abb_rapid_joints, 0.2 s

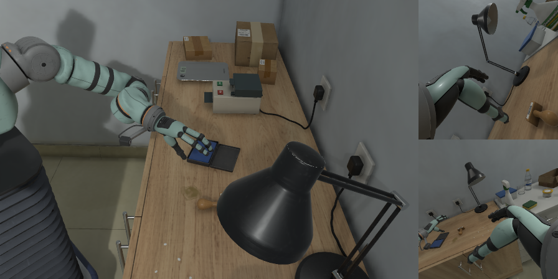R joints 65 60 -31 112 -103 59 -124, 495 -58 292, -24 86 -46, 97 22 -9, 81, tips 13 -10 103, 18 89 104, 3 90 105. L joints 14 56 0 131 25 -80 66, 519 381 166, 60 31 -74, -76 -5 -64, 81, tips 13 9 103, 18 -88 104, 3 -89 105. Torso joints 235. Camera 962 -52 711, -53 57 -63, 71 70 4
T_ROB_R: MoveAbsJ [64.6,60.2,-31.4,111.7,-102.6,58.5,-123.6], vmax, fine, tool0;
T_ROB_R: g_MoveTo 80.6;
T_ROB_R: Set_thumb [12.6,-10.3,103.3];
T_ROB_R: Set_index [17.8,89.0,104.3];
T_ROB_R: Set_middle [3.4,89.6,105.3];
T_ROB_L: MoveAbsJ [14.1,56.2,-0.4,130.7,25.2,-79.8,66.3], vmax, fine, tool0;
T_ROB_L: g_MoveTo 80.6;
T_ROB_L: Set_thumb [12.8,9.3,103.5];
T_ROB_L: Set_index [17.8,-87.7,104.5];
T_ROB_L: Set_middle [3.4,-88.9,105.2];
Set_torso [234.9];

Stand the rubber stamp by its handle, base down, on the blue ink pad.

T_ROB_L: MoveAbsJ [13.6,61.8,-1.9,128.4,30.3,-73.0,59.9], vmax, fine, tool0;
T_ROB_L: Set_thumb [12.8,6.3,104.5];
T_ROB_L: Set_index [17.8,-84.7,105.5];
T_ROB_L: Set_middle [3.4,-88.5,105.3];
